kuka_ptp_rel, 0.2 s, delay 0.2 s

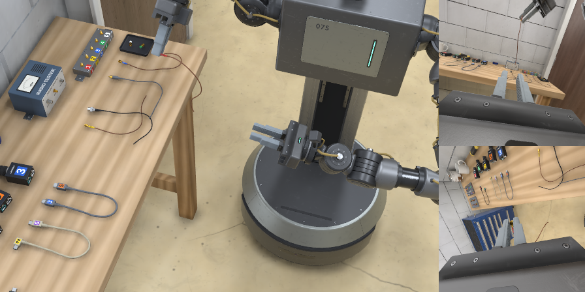R joints 6 139 32 123 -67 23 64, 433 -402 314, 61 -17 -77, -79 0 -62, 8. L joints 58 18 -74 112 -4 0 -116, 441 -154 109, 3 -98 19, -100 -3 0, 20. Torso joints 590. Camera 1408 39 1358, -58 -17 -80, -29 96 0

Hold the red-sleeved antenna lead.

R: PTP_REL {A1 0.00, A2 0.07, A3 0.05, A4 0.05, A5 0.01, A6 0.01, A7 0.09}
R: GRIP(5.6)
L: PTP_REL {A1 -3.53, A2 -7.01, A3 -0.55, A4 -7.46, A5 4.07, A6 5.42, A7 -4.50}
L: GRIP(17.0)
